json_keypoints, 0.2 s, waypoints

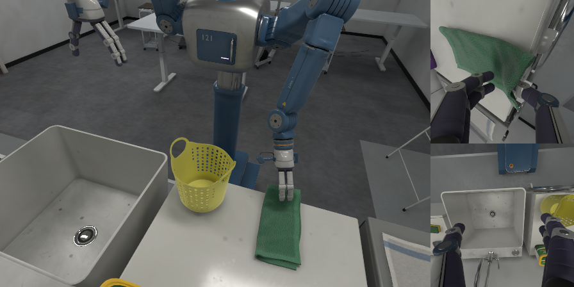R 547 -225 392, 0 0 -100, 0 100 0, 126, tips 0 -75 146, 12 74 147, -12 74 147. L 555 363 44, 47 26 -84, -86 -8 -51, 25, tips 0 21 146, 12 -22 147, -12 -20 147. Camera 1067 277 650, -72 -21 -66, -31 95 4
{"right": {"points": [547.1, -225.0, 512.2, 546.7, -298.0, 392.2, 546.8, -151.9, 392.2], "thumb": [0.0, -74.9, 145.6], "index": [11.5, 73.6, 146.7], "middle": [-11.5, 73.6, 146.7]}, "left": {"points": [498.5, 332.0, 144.7, 535.8, 361.4, 32.2, 574.8, 365.3, 55.3], "thumb": [0.0, 21.3, 145.8], "index": [11.5, -22.1, 146.7], "middle": [-11.5, -20.3, 147.0]}}

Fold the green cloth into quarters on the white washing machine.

{"right": {"points": [547.1, -225.1, 512.1, 546.9, -298.2, 392.1, 546.9, -152.1, 392.1]}, "left": {"points": [497.3, 331.9, 144.7, 538.9, 361.9, 34.8, 569.1, 364.8, 52.7], "thumb": [0.0, 15.3, 145.8], "index": [11.5, -17.1, 146.7], "middle": [-11.5, -14.3, 147.0]}}
